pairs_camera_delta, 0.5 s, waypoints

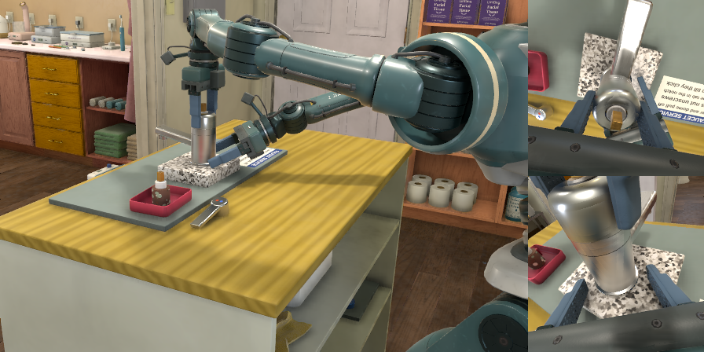R -120 -45 1315, -90 44 -3, -19 -32 93, 81. L -135 -127 1282, -4 95 32, 43 -28 86, 56. Base. Camera 442, 3 -95 -32

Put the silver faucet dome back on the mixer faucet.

R: position x=+1 y=+12 z=+3 rotation rx=+0.6 ry=+0.1 rz=-1.7 | L: position x=-2 y=+1 z=+1 rotation rx=+0.0 ry=+0.2 rz=-0.7 grip=+15 | base forward=+0 left=+0 turn_left=+0.0
